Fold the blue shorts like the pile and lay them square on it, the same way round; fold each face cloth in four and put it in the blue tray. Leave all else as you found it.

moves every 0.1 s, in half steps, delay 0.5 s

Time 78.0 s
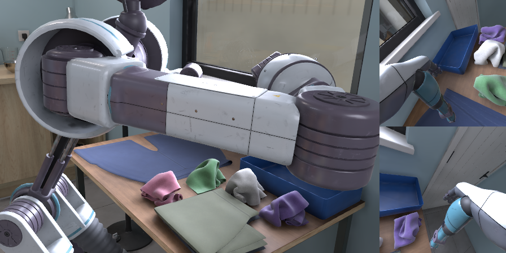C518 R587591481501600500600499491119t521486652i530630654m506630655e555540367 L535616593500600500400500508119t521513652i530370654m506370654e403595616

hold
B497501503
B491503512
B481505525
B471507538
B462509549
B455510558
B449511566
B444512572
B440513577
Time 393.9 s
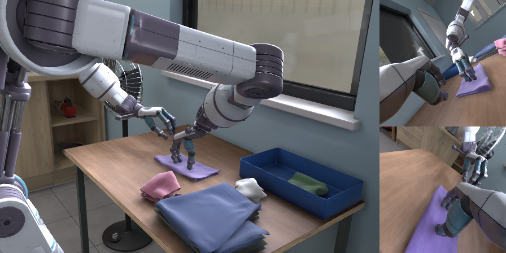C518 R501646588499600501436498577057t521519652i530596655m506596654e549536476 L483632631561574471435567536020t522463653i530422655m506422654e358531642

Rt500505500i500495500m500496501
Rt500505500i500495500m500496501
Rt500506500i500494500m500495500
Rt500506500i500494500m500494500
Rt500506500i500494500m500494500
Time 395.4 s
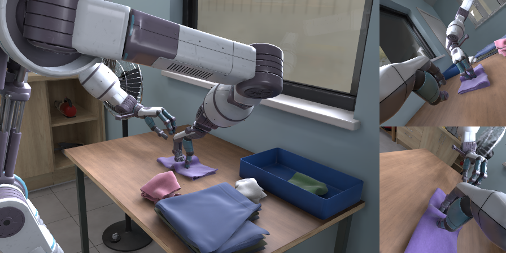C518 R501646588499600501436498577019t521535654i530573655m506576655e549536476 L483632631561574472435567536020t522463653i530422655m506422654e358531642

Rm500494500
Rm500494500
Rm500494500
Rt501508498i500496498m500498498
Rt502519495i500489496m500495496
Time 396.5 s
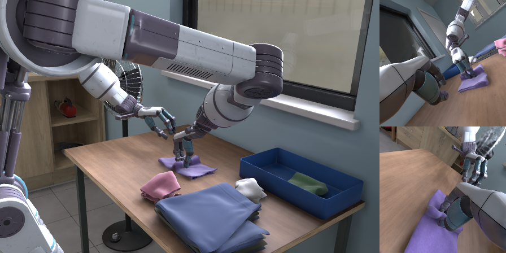C518 R501646588499600502436498577007t521539653i530567654m506565655e549536476 L483632631561574471435567536020t522463653i530422655m506422654e358531642

hold
hold
Rt503530489
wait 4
R499508498
hold
hold
R499506498
hold
hold
hold
R499508498
hold
hold
R499506498
hold
hold
R500494500
R499484498
R500472500
R500460500
R500450500e510462497
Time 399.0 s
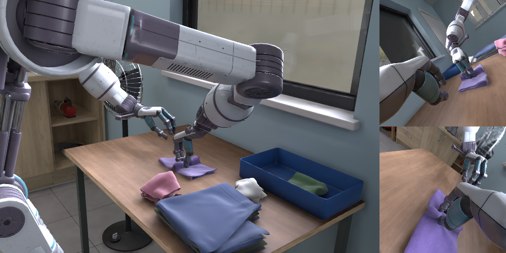C518 R501646588499600502436498577005t521540653i531565654m507565655e549536476 L483632631561574472435567536020t522463653i530422655m506422654e358531642

R500448500
R501446502
R503446501
R504444502e507462496
R505444504
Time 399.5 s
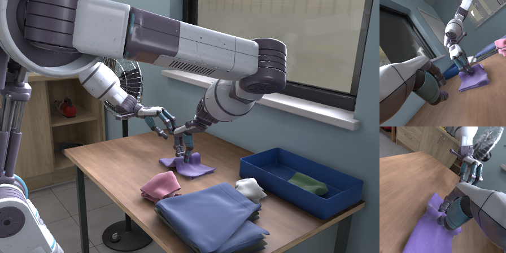C518 R501639588499600502436498577005t521541653i531565654m507565655e551533475 L483632631561574472435567536020t522463653i530422655m506422654e358531642

R506446506
R508448507
R513448506500500500500
R516448507503500501500e505472488
R524454509505502502500
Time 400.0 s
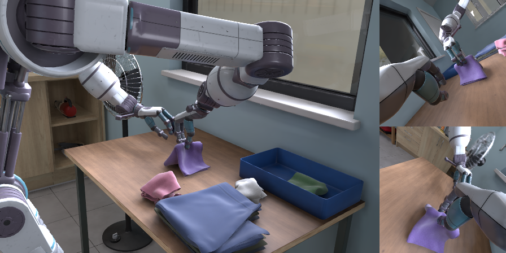C518 R502625588499600502436498577005t521541653i531565654m507565655e553523473 L483632631561574471435567536020t522463653i530422655m506422654e358531642

R531458510505504502500
R535468510504504500500
R534470511504502500500
R527478508503502501500
R522486506503502501500
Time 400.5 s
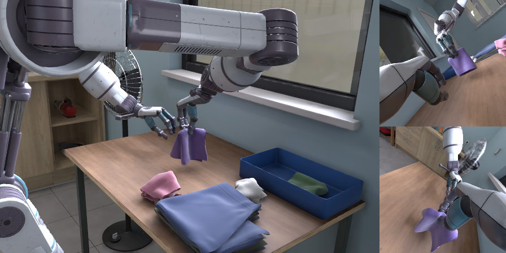C518 R505611590499600503436497577005t521541653i531565654m507565655e554515471 L483632631561574471435567536020t522463653i530422655m506422654e358531642

R514492504
hold
hold
hold
hold
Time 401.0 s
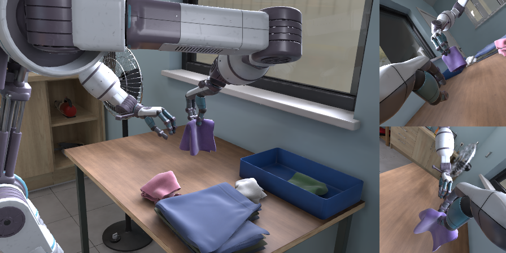C518 R513603593498600507438493578005t521541653i531565654m507565655e555514467 L483632631561574471435567536020t522463653i530422655m506422654e358531642

hold
hold
hold
hold
hold
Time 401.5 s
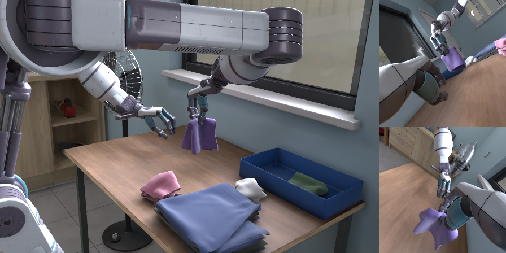C518 R514602593498600507438493578005t521541653i531565654m507566655e556514466 L483632631561574471435567536020t522463653i530422655m506422654e358531642

hold
hold
hold
hold
hold
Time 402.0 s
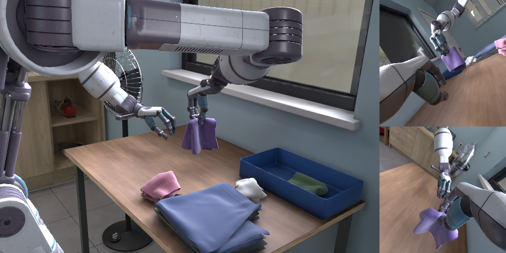C518 R514602593498600507438493578005t521541653i531565654m507566655e556514466 L483632631561574471435567536020t522463653i530422655m506422654e358531642

hold
hold
R512496498
R526490497502500499500e503492489
R542484492502502496500
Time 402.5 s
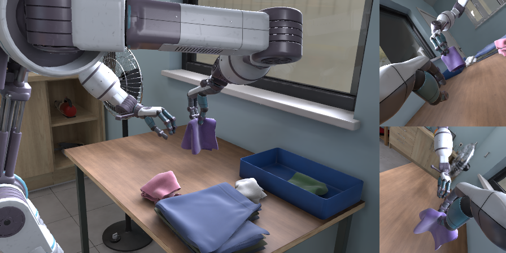C518 R514602593498600507438493578005t521541653i531565654m507566655e556514466 L483632631561574471435567536020t522463653i530422655m506422654e358531642

R551480492502502496500
R560478489502502496500
R567478485502504496500
R570480481502504496500e506494467
R570482481502502496500e505496468
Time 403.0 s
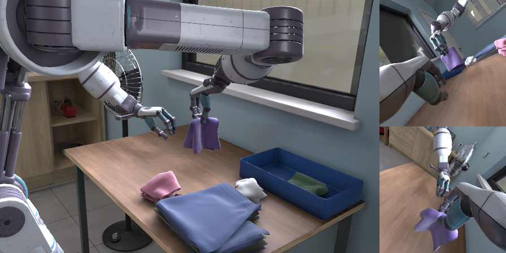C518 R518601593499600508438493578005t521541653i531565654m507566655e556514465 L483632631561574471435567536020t522463653i530422655m506422654e358531642

R568488478502502496500e503500469
R569492475502504496500e502502467
R570498474e502506471
R569502472499502498500
R568502470498500497500
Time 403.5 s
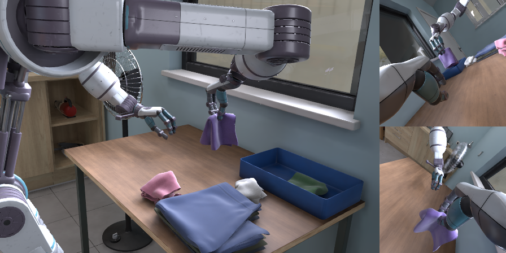C518 R535595589503599511440493580005t521541653i531565654m507566655e557512457 L483632631561574471435567536020t522463653i530422655m506422654e358531642

R568500470500500496500
R568498470i498482492e502504478
R566500467499502498500e501502481
R565500465498502497500e500502479
R566500462e500502479
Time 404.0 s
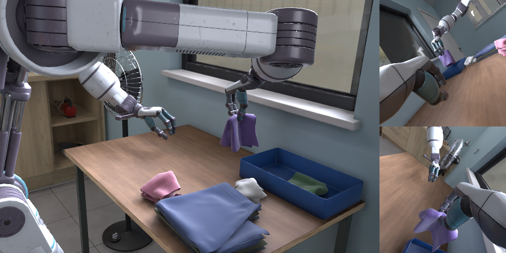C518 R553594582505599512442493581005t521541653i531565654m507566655e558514449 L483632631561574471435567536020t522463653i530422655m506422654e358531642

R562502460e500504479
R560502459499500498500e501504477
R559500455498502497500e500502475
R556500452498502497500e500500475
R553500452498500497500e498498476
